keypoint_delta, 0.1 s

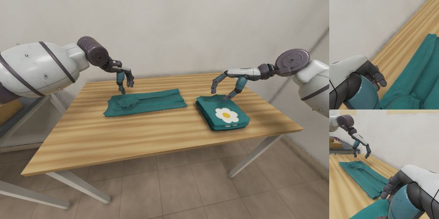R 275 312 461, -43 90 -10, -66 -24 71, 42, tips 21 27 153, 30 89 155, 5 90 155. L -223 342 573, 0 100 0, -26 0 -96, 60, tips 21 -18 153, 30 -98 155, 5 -99 154. Base. Head -10 42. Camera 1247, 0 67 74, 100 0 0

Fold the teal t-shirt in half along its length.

R485506508511502498498500497t500500500i500499500m500499500 L500500500499500496501500504t500500500i500500500m500501500 B500500500
